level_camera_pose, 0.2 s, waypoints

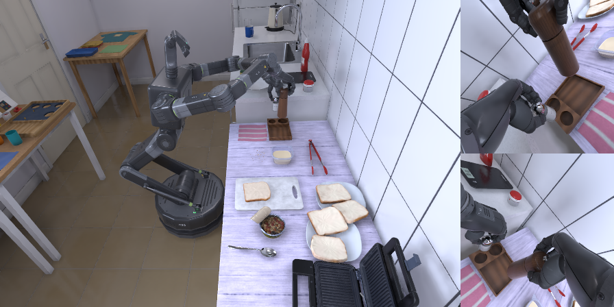R 236 671 1328, 0 100 0, 94 0 34, 38, tips 15 20 124, 21 73 126, 4 74 126, -12 66 122, -27 69 110. L 216 780 1461, 0 100 0, -93 0 37, 25, tips 15 -27 124, 21 -66 126, 4 -67 125, -12 -60 122, -28 -63 109. Base. Camera 953, -4 62 78, 100 7 0
R559668582500600500594500534038t500500500i500500500m500500500r500500500l500500500 L554695615500600500407500537025t500500500i500500500m500500500r500500500l500500500 B500500500

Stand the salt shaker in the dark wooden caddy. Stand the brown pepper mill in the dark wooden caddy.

R559668582500600500594500534023t502532490i499480495m500488496 L553696615500600500407500537011t504469489i500519493m501512495l500499500
